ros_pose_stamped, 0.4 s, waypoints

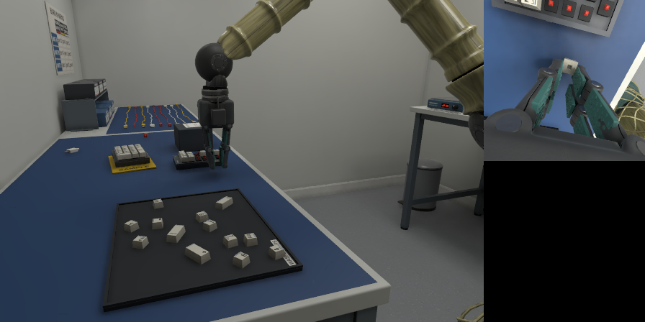R 737 -264 901, 0 0 -100, -97 -26 -1, 17. Camera 652 521 1129, 3 -96 -28, -100 -3 -1
pose: {position: {x: 0.7369, y: -0.2637, z: 0.9009}, orientation: {x: -0.793, y: 0.609, z: -0.001, w: 0.003}}
gripper: {position: 0.0167}

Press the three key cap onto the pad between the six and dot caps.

pose: {position: {x: 0.7098, y: -0.2257, z: 0.9030}, orientation: {x: -0.621, y: 0.784, z: 0.000, w: 0.004}}
gripper: {position: 0.0000}
